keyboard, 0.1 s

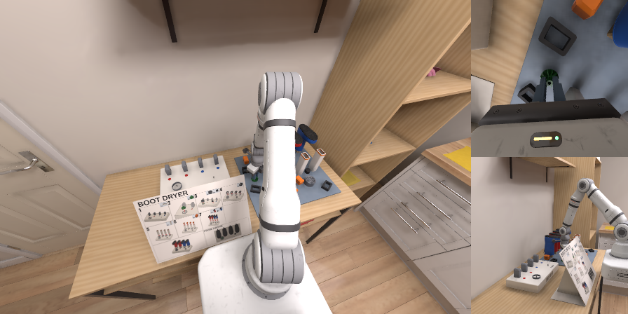R 112 747 543, 1 100 0, 68 0 73, 12. Base. Head -17 47. Camera 792, 0 73 68, 100 0 0

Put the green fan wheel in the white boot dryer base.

> a14 r15 s3 e2 x3
